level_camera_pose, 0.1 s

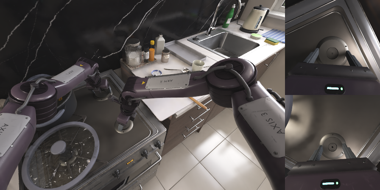R -98 602 383, -25 96 8, 33 0 94, 66. L -257 603 615, -2 92 39, 100 0 5, 91. Base. Head 0 46. Camera 1487, 0 72 69, 100 0 0
R476651346475596508533500594066 L436651404498592539600500505091 B500500500 E500500

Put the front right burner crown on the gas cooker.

R476651346475596508533501594080 L436651404498592539600500505104
